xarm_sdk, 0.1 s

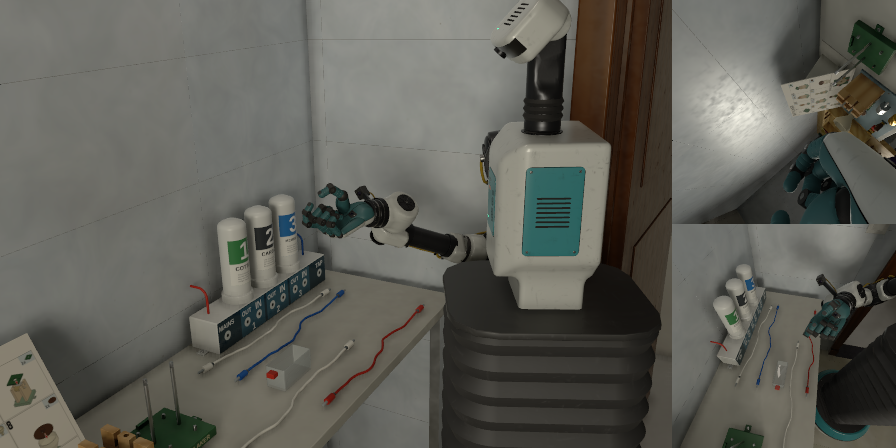R 408 -125 1254, 46 53 71, 68 31 -67, 8, tips 17 30 106, 18 63 107, 6 43 74, -10 40 66, -21 39 60. Base. Camera 225 1166 1646, 10 -94 -33, -99 -9 -4
arm.set_servo_cartesian([407.7, -124.5, 1254.2, -43.2, -12.3, -54.1])
arm.set_gripper_position(74)
arm.move_thumb(17.2, 30.1, 106.5)
arm.move_index(18.0, 63.5, 107.4)
arm.move_middle(5.7, 43.3, 74.0)
arm.move_ring(-9.7, 40.2, 66.2)
arm.move_little(-20.9, 39.4, 59.9)
base.move(0.0, 0.0, 0.0)

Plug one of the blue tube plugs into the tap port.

arm.set_servo_cartesian([430.2, -199.4, 1253.1, -37.7, 17.7, -59.7])
arm.set_gripper_position(72)
arm.move_thumb(17.2, 30.0, 106.5)
arm.move_index(17.9, 63.5, 107.4)
arm.move_middle(5.6, 43.3, 74.1)
arm.move_ring(-9.8, 40.2, 65.4)
arm.move_little(-20.6, 39.5, 60.0)
base.move(-0.1, 0.1, 0.0)
